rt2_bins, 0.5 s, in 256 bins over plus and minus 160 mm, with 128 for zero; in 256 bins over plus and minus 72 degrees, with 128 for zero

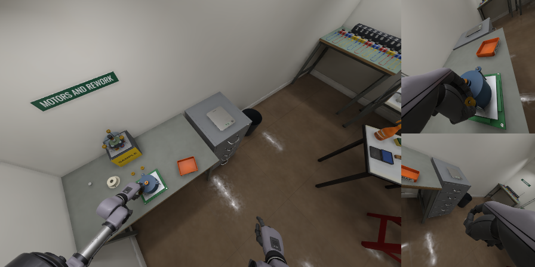R 231 -251 246, 0 0 -100, 100 0 0, 0, tips 32 78 94, 26 110 121, 5 41 64, -11 37 59, -27 36 54. L 219 400 106, -1 -1 -100, -100 2 1, 17, tips 14 -31 124, 22 -63 125, 5 -63 125, -12 -42 56, -28 -39 51. Base. Camera 223 21 1018, 47 15 -87, 31 -95 0

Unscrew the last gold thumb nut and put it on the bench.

0 128 128 128 128 128 128 255 128 128 128 128 128 128 128 128 128 128 128 128 128 128 128 129 128 127 128 128 209 251 128 129 128 128 128 128 128 128 128 128 127 127 128 128 128 128 128 128
